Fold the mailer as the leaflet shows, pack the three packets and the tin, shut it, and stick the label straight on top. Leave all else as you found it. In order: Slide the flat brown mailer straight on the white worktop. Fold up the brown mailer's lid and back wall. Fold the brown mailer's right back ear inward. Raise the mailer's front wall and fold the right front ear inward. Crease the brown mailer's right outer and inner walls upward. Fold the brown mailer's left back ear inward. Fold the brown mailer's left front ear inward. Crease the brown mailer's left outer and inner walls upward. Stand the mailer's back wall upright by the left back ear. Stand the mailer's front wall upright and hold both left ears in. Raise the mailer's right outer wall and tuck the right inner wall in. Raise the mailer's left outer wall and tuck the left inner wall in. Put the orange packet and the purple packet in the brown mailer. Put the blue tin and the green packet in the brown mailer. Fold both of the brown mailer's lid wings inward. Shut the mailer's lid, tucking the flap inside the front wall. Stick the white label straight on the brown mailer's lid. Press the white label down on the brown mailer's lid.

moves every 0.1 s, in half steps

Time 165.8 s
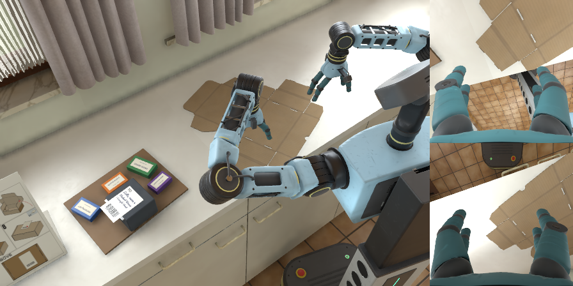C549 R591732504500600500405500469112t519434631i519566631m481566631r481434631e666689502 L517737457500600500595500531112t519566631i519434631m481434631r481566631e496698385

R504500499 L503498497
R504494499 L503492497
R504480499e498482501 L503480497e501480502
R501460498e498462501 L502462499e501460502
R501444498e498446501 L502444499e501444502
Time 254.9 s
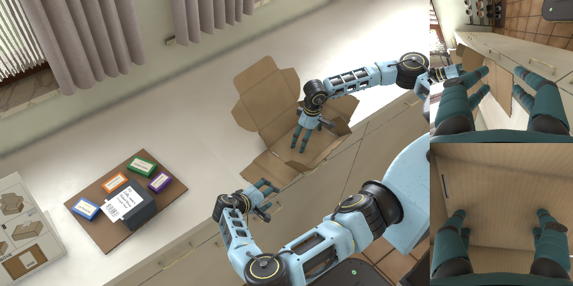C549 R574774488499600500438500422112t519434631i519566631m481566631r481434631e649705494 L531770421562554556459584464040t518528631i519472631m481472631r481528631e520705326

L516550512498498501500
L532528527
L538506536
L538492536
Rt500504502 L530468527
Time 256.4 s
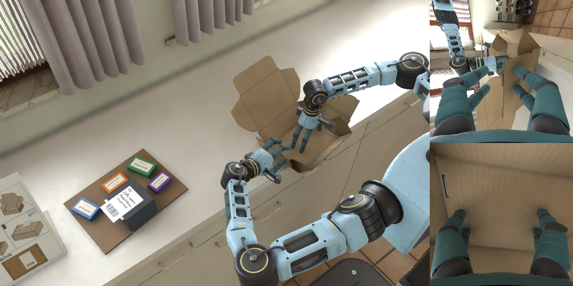C549 R574774488500600500438500422112t519434631i519566631m481566631r481434631e649705494 L543743448571528565479596481041t519529631i519472631m481471631r481529631e514715338

L557520593521500478500
L562554579502498499500r500499500
L560576563484498519500
L549574547473498530500
L535560532469498533500
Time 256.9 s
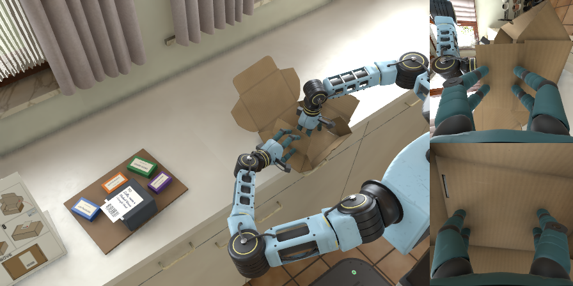C549 R574774488500600500438500422112t519434631i519566631m481566631r481434631e649705494 L554752463571527565480596482039t518527631i519472631m481471631r481525630e511724352

L522536519478498526500t500502500r500503501
L511518510489498513500t500506501r500506502
L500478500507500494500t500506501r500507502
L491442490519500478500t500505501r500507501
L481412482513500486500r500506501
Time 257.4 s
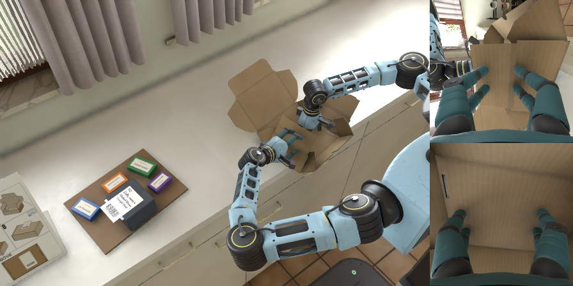C549 R574774488500600500438500422112t519434631i519566631m481566631r481434631e649705494 L555752464569534564475594477042t518529631i519472631m481471631r481530632e511723354

Rt500504501 L475400475500500500500t500499500r500502500
L466404463488500516500r500499500
L458414451479500524500r500498500
Rm500495501 L447428439474500527500r500497500
L444442434472500528500
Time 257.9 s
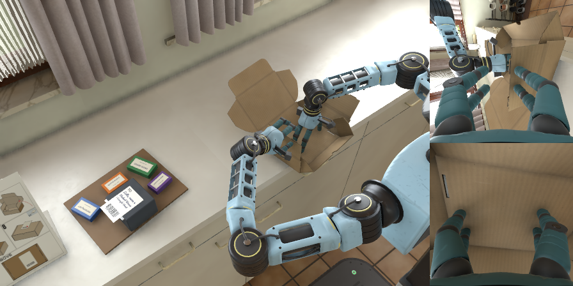C549 R574774488500600500438500422112t519434631i519566631m481566631r481434631e649705494 L548734456566543561468590471041t518529631i519472631m481471631r481530632e511713347

L458462449479500522500
L475480469r500499499
Ri500493502
hold
hold
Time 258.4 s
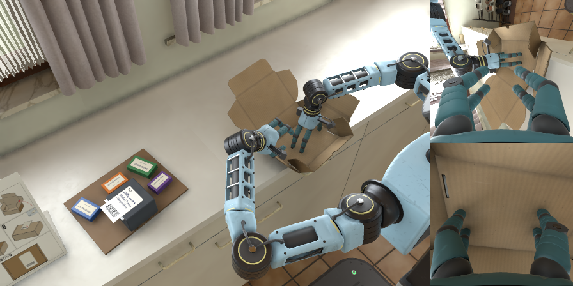C549 R574774488500600500438500422112t519434631i519566631m481566631r481434631e649705494 L542730450561555557459584463041t518529631i519472631m481471631r481529631e512710343

Rt500504502m500496502r500507503
R504512501 L500494500490500509500t500503500i500496500m500497500r500504500
R504502501 L495486497472500528500
R495498505500504500500 L488478495458500546500t500503500m500497500r500503500
R482496511503510503500m500496502 L483472492449500557500
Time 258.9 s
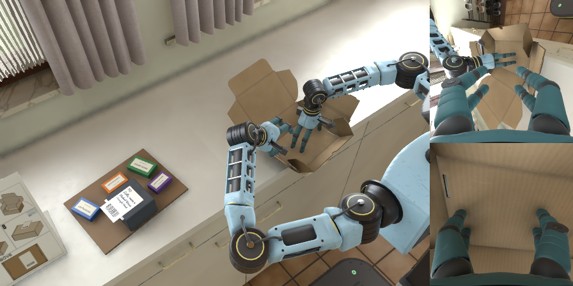C549 R573774489500600500437500422112t519435632i519564631m481565631r481435632e649705494 L541728449555567549450574455046t518531631i519469631m481469631r481532631e510709348

R468496519506516507500i500495502 L478480512449500559500
R457496524509520510500t500501500i500498501r500503501 L470500551456502553500e492464636
R455496526509520510500i500500501r500501500 L465518590465506546500
R458498529506516509500t500498499i500501500m500503499r500497498 L463530613467510542500
R463498532503514505500t500497499i500502500r500495498 L463536621469510541500
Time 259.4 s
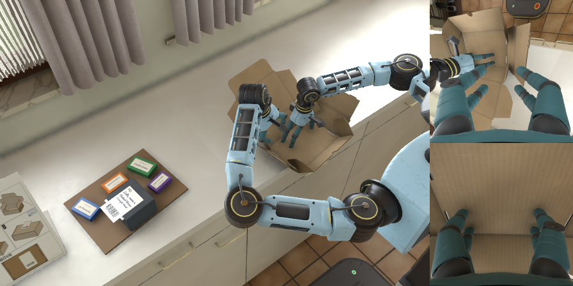C549 R565773493496600505429500430109t519437632i519562633m481562633r481439633e643705492 L534729459528593524429537440048t518532631i519468631m481468631r481532631e509702374

R466500538503512503500t500497499i500502499r500495498 L465538621471512541500
R465498542502514501500i500503499m500502499 L465538621473512540500
R465500546502518501500r500498499 L463538621473512540500
R466500546502518501500i500502499m500501499 L470532599478508535500
R472500542502518501500 L483520562486506524500
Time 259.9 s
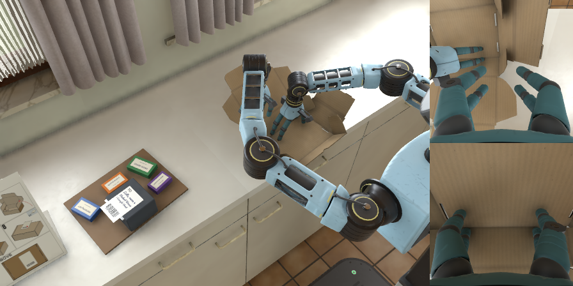C549 R557773502495600506422500438112t519434631i519565632m481566631r481434631e635707487 L526737483506600502418506442048t518532631i519468631m481468631r481532631e524697407

R495500520498504499500
R533502485492484492500
R558502460487476489500
R559504450490480492500
R545508457
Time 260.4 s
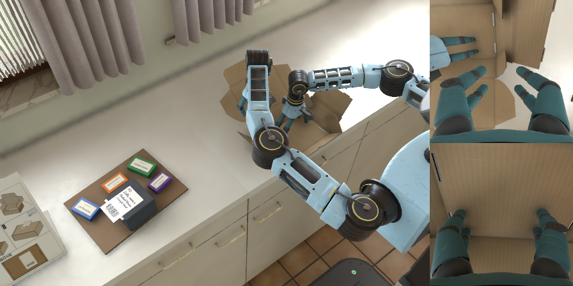C549 R562774501499600501425500433112t519434631i519566631m481566631r481434631e638707489 L524738487500600500417500443048t518532631i519468631m481468631r481532631e529697411

R527518470
R514520484
hold
R505518495m500499501
Rr500501501
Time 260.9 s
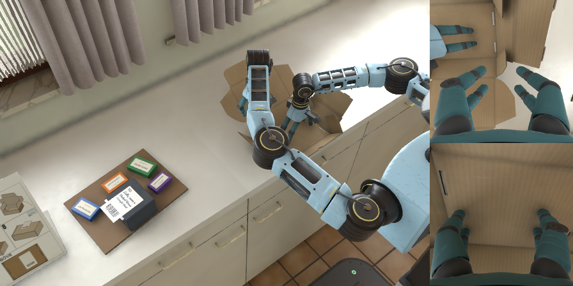C549 R565774498500600500427500432112t518433631i519567631m481567631r481433630e641707490 L525738487500600500417500443048t518532631i519468631m481468631r481532631e529697411

hold
Rt501502501
Rr500502501
hold
Rm500498501
Rt501503501 L501498498
Ri500498501r500503501
hold
L499500498
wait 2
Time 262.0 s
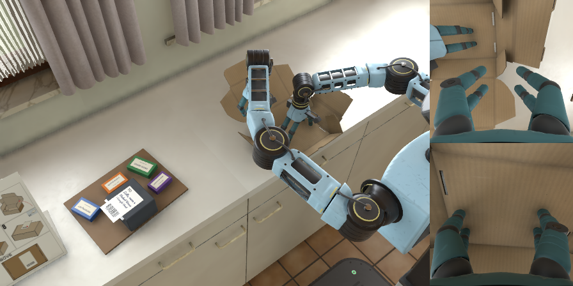C549 R565774498499600500427500432112t518433631i519567631m481567631r481433631e641707490 L525738486500600500418500443048t518532631i519468631m481468631r481532631e528697411

L502542491500498500500
Rt501503502m500497501 L504582484500496500500
Rr500503502 L504606483500494500500
Ri500497502 L504602484
Rt501504501i500497501 L503586489
